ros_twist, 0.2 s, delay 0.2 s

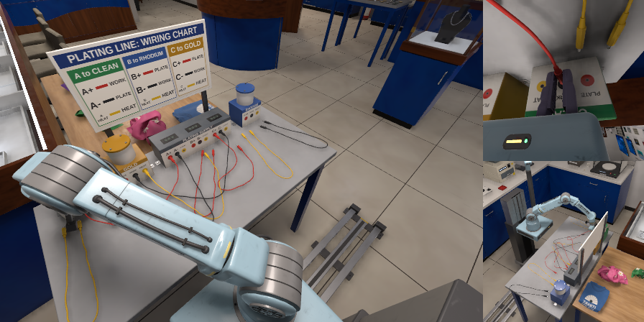R 666 298 59, 27 -1 -96, -1 100 -1, 10. Base. Camera 0 132 714, 52 -45 -72, -65 -76 0

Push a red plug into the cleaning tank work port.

twist: {linear: {x: 0.024, y: -0.002, z: -0.004}, angular: {x: 0.00, y: 0.00, z: 0.00}}
gripper: {position: 0.000}
cmd_vel: {linear: {x: 0.000, y: 0.000}, angular: {z: 0.00}}
